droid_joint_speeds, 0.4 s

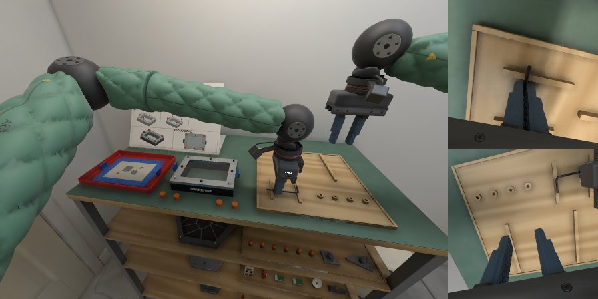R joints 133 76 -104 131 -63 104 -106, 493 -375 178, 0 0 -100, 28 96 0, 30. L joints 109 6 -95 115 106 -80 0, 484 -221 26, 0 0 -100, 96 -29 0, 3. Torso joints 455. Base. Camera 149 -17 378, 85 -11 -51, -13 -99 0

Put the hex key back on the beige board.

[0.00, 0.00, 0.00, 0.00, 0.00, 0.00, 0.00, 0.72, 0.00, 0.00, 0.00, 0.00, 0.01, 0.00, 0.00, 0.82, 0.000, 0.000, 0.000, 0.000]
